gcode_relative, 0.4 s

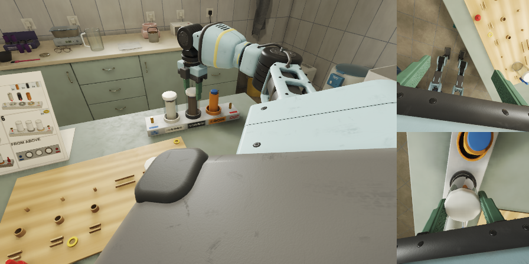R 380 -718 136, 0 0 -100, -90 44 0, 55. L 430 -34 318, 0 0 -100, 0 -100 0, 110. Base. Head -70 40. Camera 123 -80 513, 26 -72 -64, -94 -34 0

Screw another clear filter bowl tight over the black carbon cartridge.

T1 G91 G1 X0.1 Y-0.2 Z-0.2 A0.0 B0.2 C-16.1 S45.9
